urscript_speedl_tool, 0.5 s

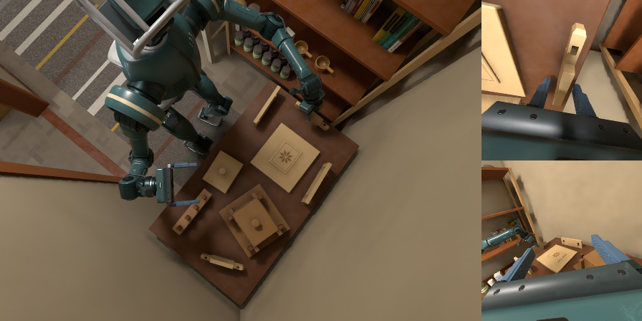R -149 830 32, 99 7 8, 9 -2 -100, 110. L 327 1091 353, 28 93 -25, 66 0 75, 44. Base. Camera 1152, 0 99 13, 100 0 0

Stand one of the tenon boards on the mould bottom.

speedl(in_tool([0.000, 0.000, 0.000, 0.00, 0.00, 0.00]), a=5) # right
rq_move(0) # right
speedl(in_tool([0.000, 0.000, 0.015, 0.01, -0.01, -0.01]), a=5) # left
rq_move(246) # left
set_base([0.000, 0.000, 0.000])
